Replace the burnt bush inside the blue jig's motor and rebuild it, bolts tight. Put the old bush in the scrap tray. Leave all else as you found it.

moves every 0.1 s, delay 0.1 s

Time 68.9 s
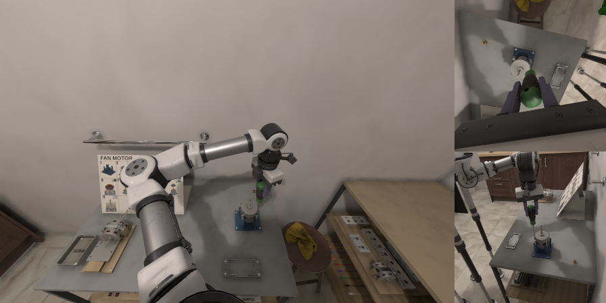C536 R535617343500600501540500408033e448574319

hold
R500502500500475500500
R500502501500450500500
R501502501500438500500
R501501500500438500500
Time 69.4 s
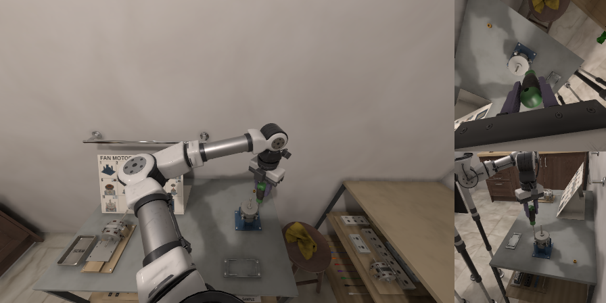C536 R535617343500600500576500435033e448572318

R501501500501438500500
R501501501501438500500
R501501501500438500500
R500501501500438500500
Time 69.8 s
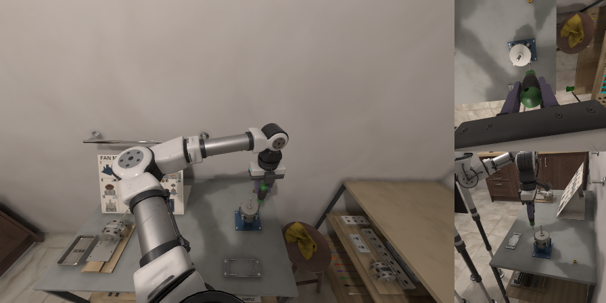C536 R535617343500600500598500519033e448566317

R500501501501438500500
R500501501501438500500
R500501502501438500500
R500501502501438500500e500491497
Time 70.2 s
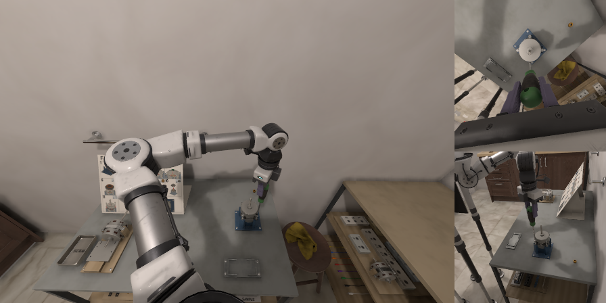C536 R535617343500600500546500589033e448559315

R500501501501438500500e500498499
R499501501501438500500
R499501501501438500500e499501499
R499501501501438501500
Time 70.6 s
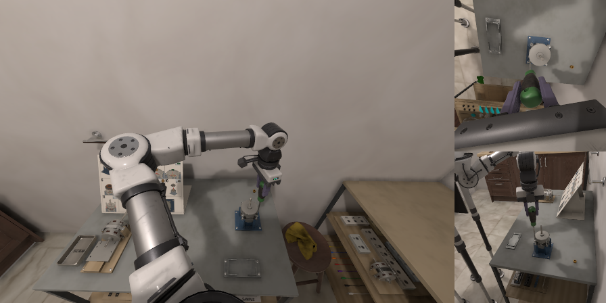C536 R535617344501600500459500591033e449555314

R499501501501438501500e499504501
R499501501501438501500e499503501
R499501500501438501500e498502500
R499501500501438501500e499500500
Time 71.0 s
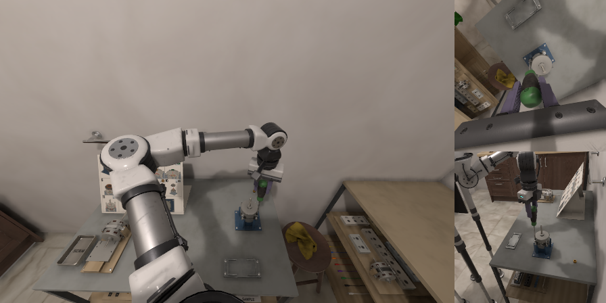C536 R535617344501600500403501525033e448556314

R499501500501438501500
R499501500500442501500e500501500
R500497500500463501500e500506502
R500493500500490501500
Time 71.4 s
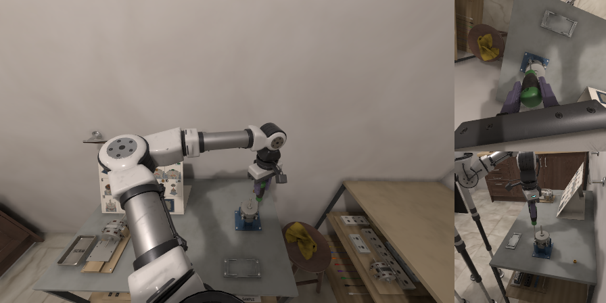C536 R534616344501600500417501445033e448556314

R500493501500523500500
R501497500500548500500
R501500500500560500500
R501500501500562500500e500511504
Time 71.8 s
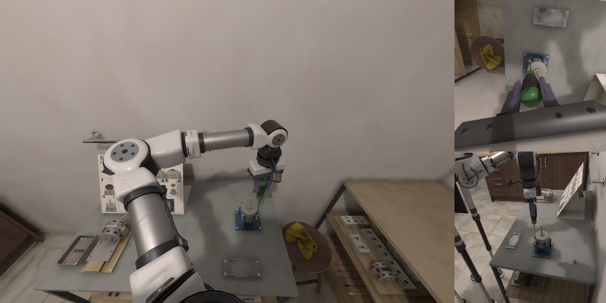C536 R535615344500600500402500482033e448559315

R500500501500562499500
R501500500500562499500
R501500500500562500500
R501500500500562500500
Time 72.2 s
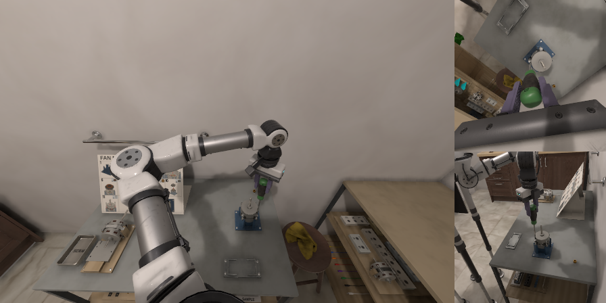C536 R535615344501600500425500566033e448565317

R501500499500562500500
R501500499500562500500
R500500499500561500500e500499500
R500500500500561500500
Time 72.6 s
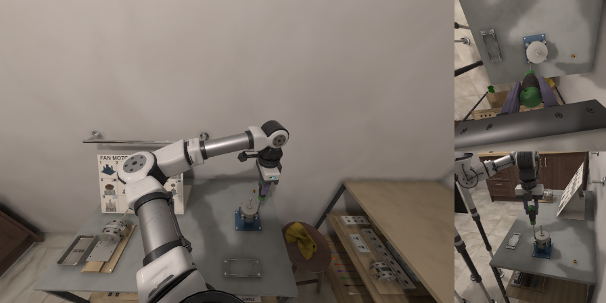C536 R535615344500600501505499600033e449571319

R500499499500562500500
R500500499499562500500e500500500
R500500500499562500500e499493498
R499500500500562500500
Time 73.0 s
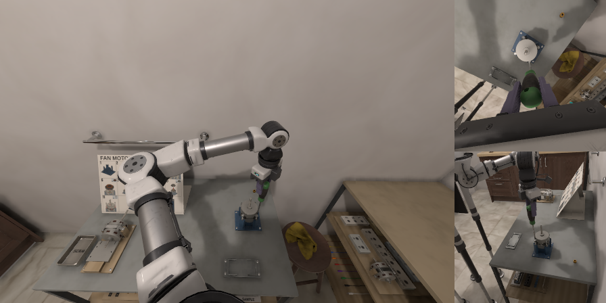C536 R535615343500600500581500559033e448571318

R500500499500562500500e499502500
R500500499500562500500e500495499
R499499499500562500500
R499500499500562500500
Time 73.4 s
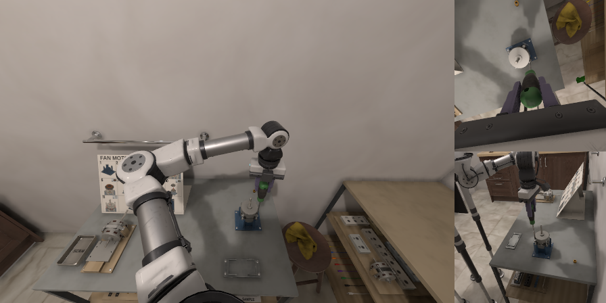C536 R535615343500600501596500473033e448570318

R500502500500562500500
R500503501500558500500
R500504500500537500500
R499505500500514500500
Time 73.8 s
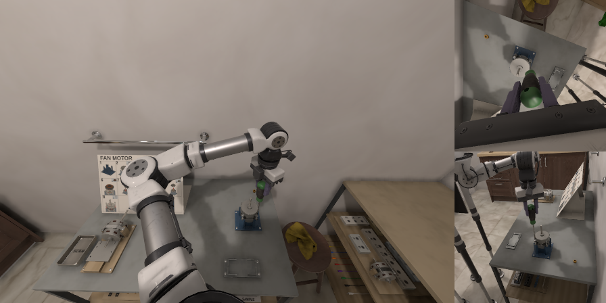C536 R535616343501600501545500410033e448575319

hold
R500502500500500500500
hold
hold
R500501500500475500500
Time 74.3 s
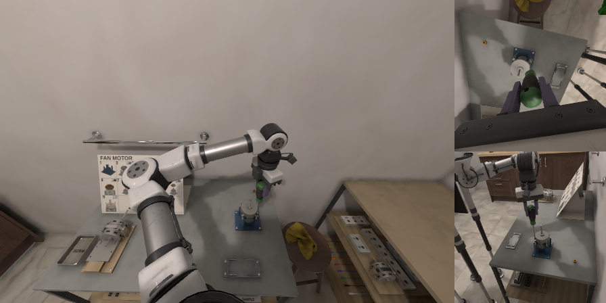C536 R534617343500600500540500408033e448576319

R501501500500450500500
R501501501500438500500
R501501501500438500500
R501501501501438500500
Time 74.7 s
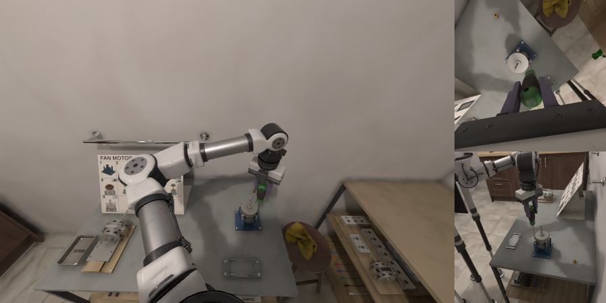C536 R535617343500600500589500454033e448573319

R501501501501438500500
R500501501501438500500
R500501501501438500500
R500501501501438500500
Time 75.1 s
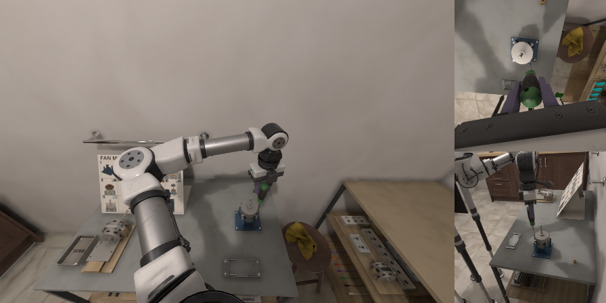C536 R535617343500600500591500540033e448567317

R500502501501438500500
R500502502501438500500
R500502502500438500500
R500502502500438500500
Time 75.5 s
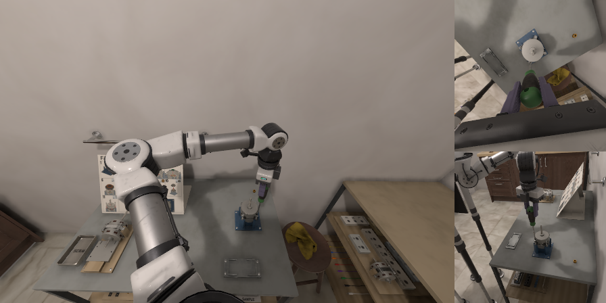C536 R535617344500600500525500597033e448560316

R499502501501438501500e499496498
R499502500501438501500e499500499
R499502501501438501500e499504501
R499502501501438501500e499501500
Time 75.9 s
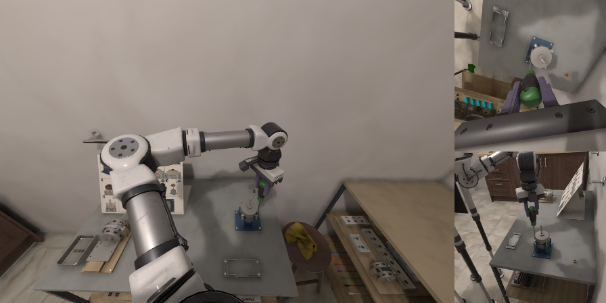C536 R535616344501600500440500580033e448556314

R499502501501438501500
R499502500501438501500e500500500
R499502500501438501500
R499502500500438501500e499504501
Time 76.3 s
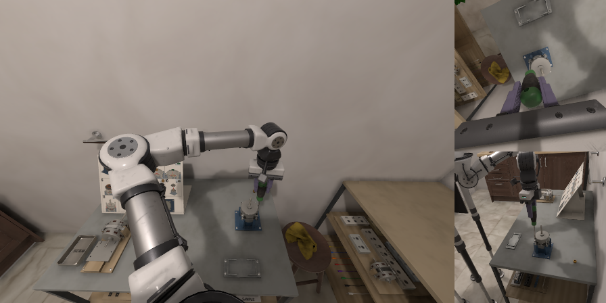C536 R535617344500600500400500503033e448556314

R499501500500442501500e499503501
R500497500500463501500
R500494500500490500500
R500493500501523500500
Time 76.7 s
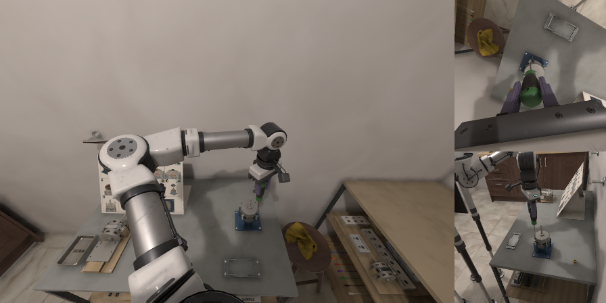C536 R534616343501600500419500441033e448556314

R500496501500548500500
R501500501500560500500
R501500501500562500500
R501500500500562500500e500511504
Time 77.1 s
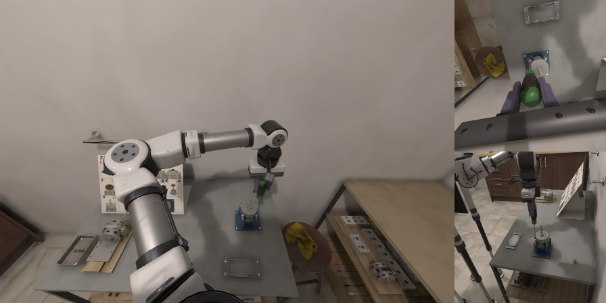C536 R535615344500600500400500505033e448560315

R501500500500561500500
R501500500500562500500
R500500500500562500500
R501500499499562500500
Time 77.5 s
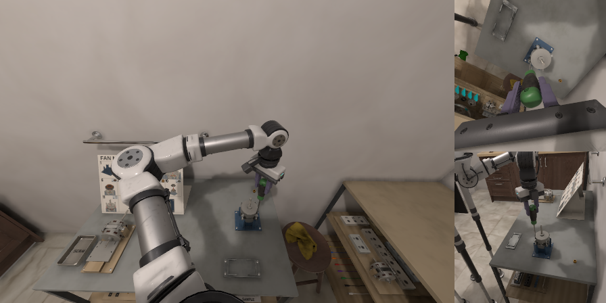C536 R535615344500600501441499581033e448565317

R501500499499562500500
R501500499500562500500e501508502
R500500499500562499500e499500499
R500499500500562499500
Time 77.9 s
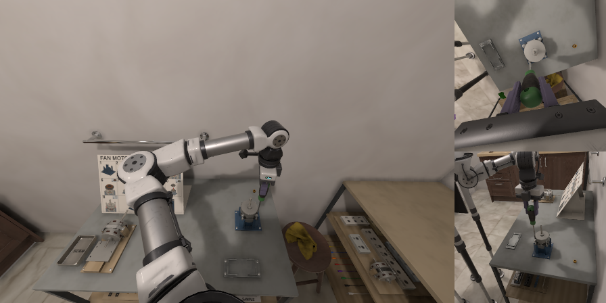C536 R535615343500600501527499596033e449570318

R500499500500562500500
R500501499500562500500e500496499
R500501499500562500500
R499499499500561500500
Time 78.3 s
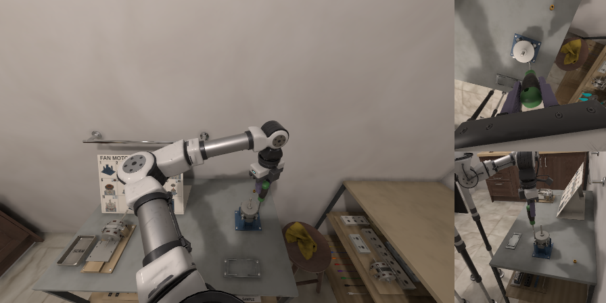C536 R535615343500600501592499539033e448571318

R499500499500562500500e500497499
R499500500500562500500e499493498
R499500500500562500500
R500501499500562500500
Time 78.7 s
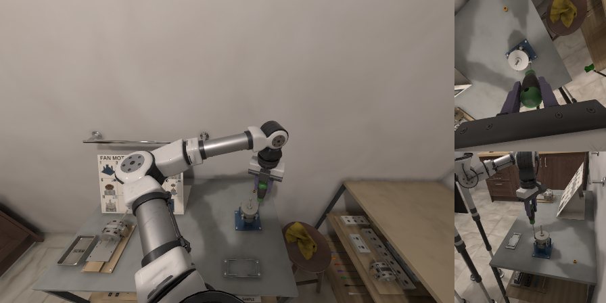C536 R535615343501600501588500453033e448570318

R500504500500558500500
R500505500500537500500
R500505500500514500500
hold
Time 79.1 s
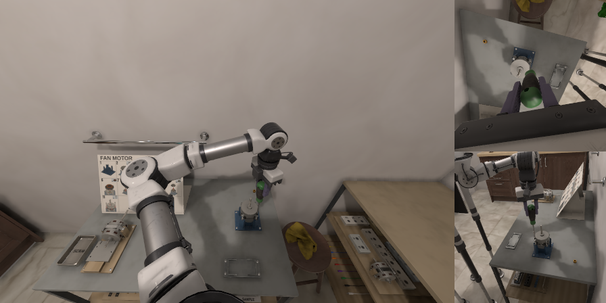C536 R535616343500600500540500408033e448575319

R500502500500500500500
hold
hold
R500501500500475500500
R501501501500450500500
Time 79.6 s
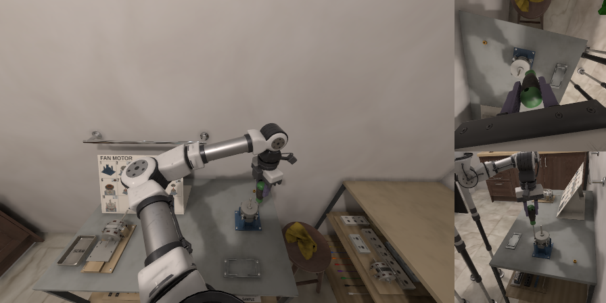C536 R535617343500600501540500408033e448576319

R501501501500438500500
R501501501500438500500
R500502500501438500500
R501502501501438500500
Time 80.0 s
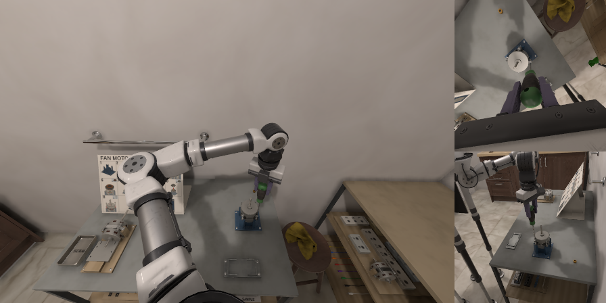C536 R535617343500600500593500464033e448570318

R501502501500438500500
R501502501500438500500
R500502501501438500500
R500502501501438500500
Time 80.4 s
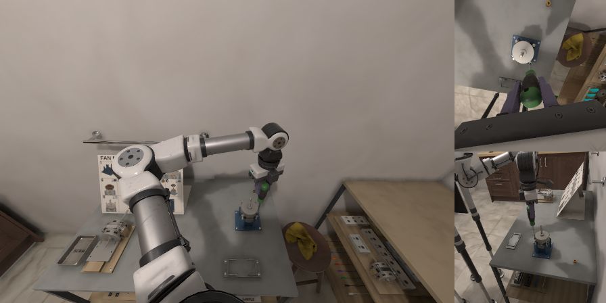C536 R535617343500600500587500550033e448564317

R500502501501438500500
R500502501501437500500
R499502501501437500500e500491496
R499502502501438500500e498500499
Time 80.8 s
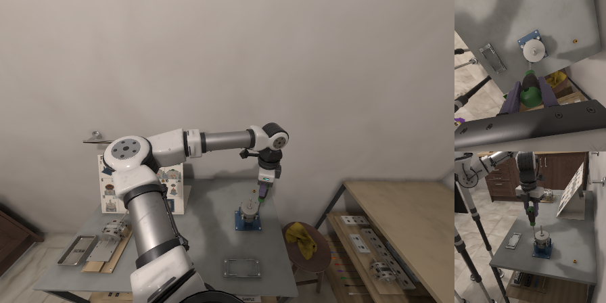C536 R535617344500600500514500599033e449556315

R499502502500438500500e499499499
R499502501501438500500e499503500
R499502500501438501500
R499502501501438500500e498503500
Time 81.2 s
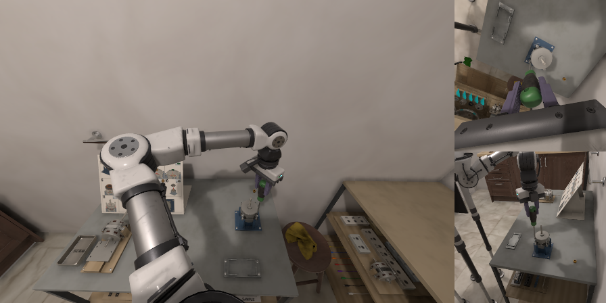C536 R535616344500600500431500573033e449556314

R499502501501438500500e499502500
R499502500501438501500e500498499
R499502500500438501500e500500500
R499501500500442501500
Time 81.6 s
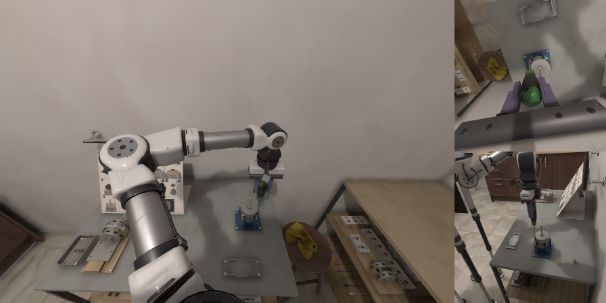C536 R535616344501600500400501492033e448555314

R500497500500463501500
R500494500501490501500
R500494500501523500500e500508503
R500497500500548500500
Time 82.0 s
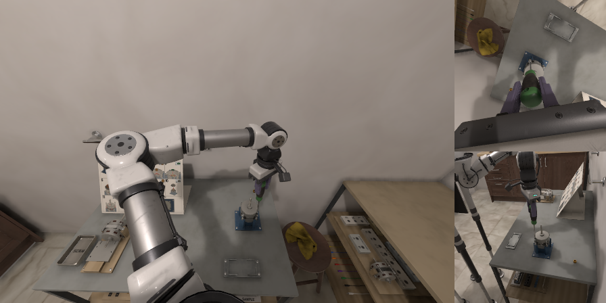C536 R534615344500600500418500442033e448553313

R501499501499560500500
R501500501500562500500
R501500500500562500500e499512504
R500500500500561500500
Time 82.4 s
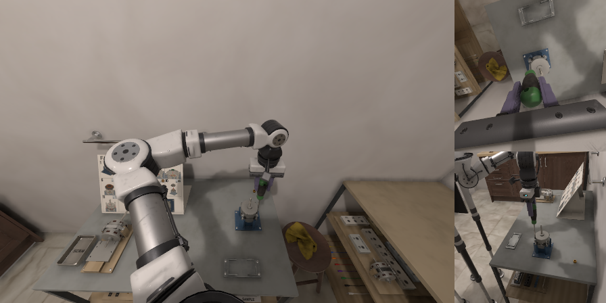C536 R535614344500600500401500516033e448560315

R501500500499561500500
R501500500499562499500
R501500500500562499500
R500500500500562500500
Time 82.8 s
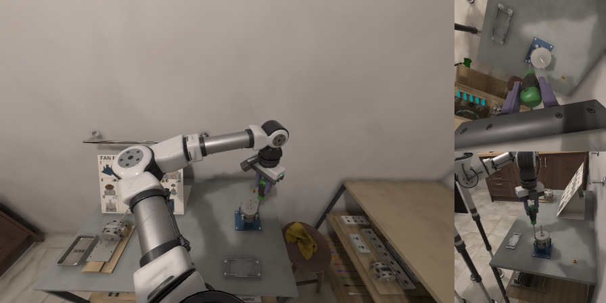C536 R535615344500600500450500587033e448566317

R501500499500562500500
R501500499500562500500e501503501
R500500499500562500500e500496499
R499499499500562500500
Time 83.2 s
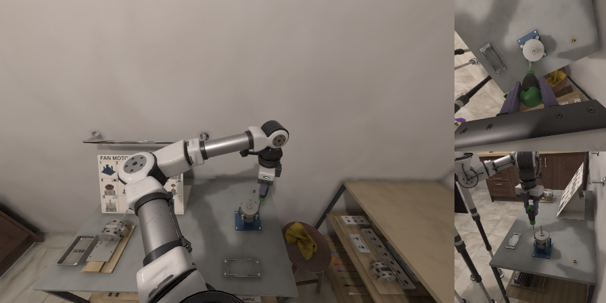C536 R535615343500600501537499593033e448571318

R500500499499562500500e499501500
R500500500499562500500e500495499
R500500500500562500500
R500500499500562499500e499504500
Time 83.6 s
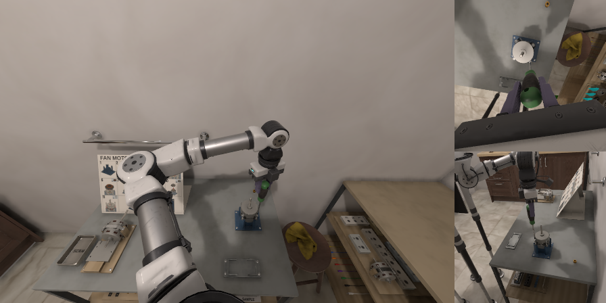C536 R535615343500600500596500529033e448570318

R499500499500562500500e498496498
R499500500500562500500
R499501500500562500500
R500503500500558500500
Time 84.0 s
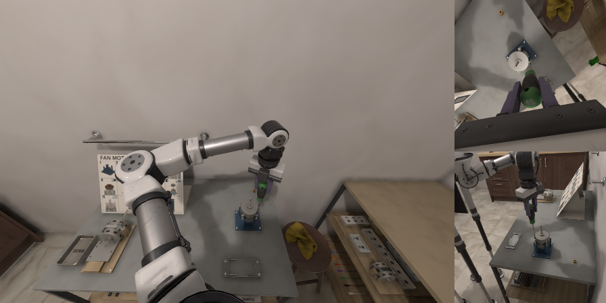C536 R535615343500600501588500453033e448570318

R500505500500537500500
R500505500500514500500
hold
hold
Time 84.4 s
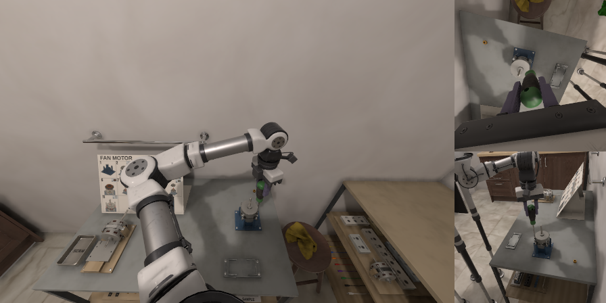C536 R535616343500600501540500408033e448575319

R500502500500475500500
R501502500500450500500
R501502500500438500500
R501501501500437500500
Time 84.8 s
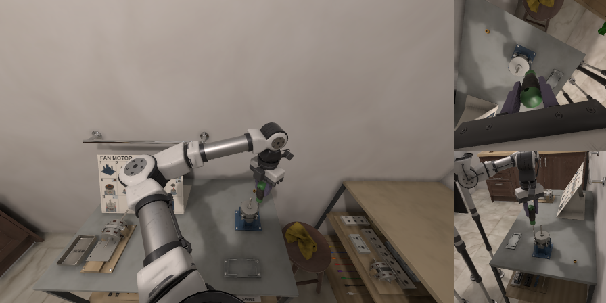C536 R535616343500600501568500427033e448573319

R501501501500438500500
R500501501500438500500
R500501501500438500500
R500501501500438500500
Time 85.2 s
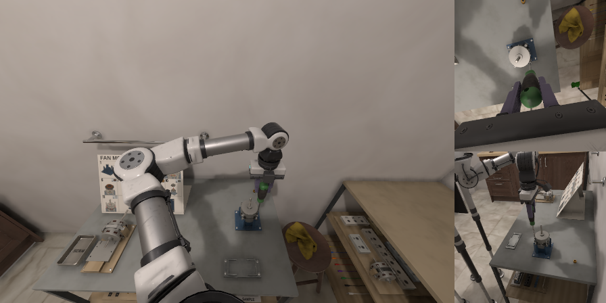C536 R535616343500600500600500508033e448566317

R501501501501438500500
R500501501501438500500
R500501501501438500500
R500501501501438500500
